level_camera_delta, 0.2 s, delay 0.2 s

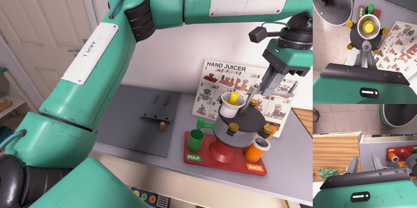R 603 205 81, 0 100 0, -99 0 11, 43. L 306 225 330, -1 100 1, 17 -1 99, 15. Base. Head 36 40. Camera 566, 0 64 76, 100 0 0

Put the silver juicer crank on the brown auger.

R500500500 L500505500500500500492 B500500500 E500500
